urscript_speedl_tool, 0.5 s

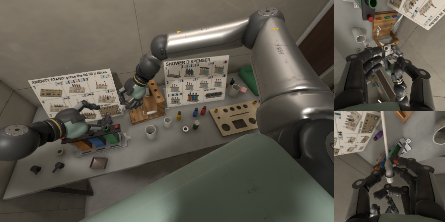R -191 485 376, -56 81 -16, 77 44 -46, 14, tips 0 -17 144, 23 28 146, 0 15 148, -23 -22 98. L -254 415 274, 29 63 72, -43 -58 69, 34, tips 0 26 145, 23 -25 146, 0 -25 146, -23 -25 147. Base. Head -26 55. Camera 744, 0 82 57, 100 0 0

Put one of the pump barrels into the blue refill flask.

speedl(in_tool([-0.017, -0.021, 0.000, 0.20, -0.18, 0.13]), a=5) # right
rq_move(255) # right
set_thumb([0.000, 0.000, 0.000]) # right
set_index([0.000, 0.000, 0.000]) # right
set_middle([0.000, 0.000, 0.000]) # right
set_ring([0.000, 0.000, 0.000]) # right
speedl(in_tool([-0.018, 0.002, 0.107, -0.10, -0.10, 0.00]), a=5) # left
rq_move(187) # left
set_thumb([0.000, 0.000, 0.000]) # left
set_index([0.000, 0.000, 0.000]) # left
set_middle([0.000, 0.000, 0.000]) # left
set_ring([0.000, 0.000, 0.000]) # left
set_base([0.000, 0.000, 0.000])
set_head([0.00, 0.00])
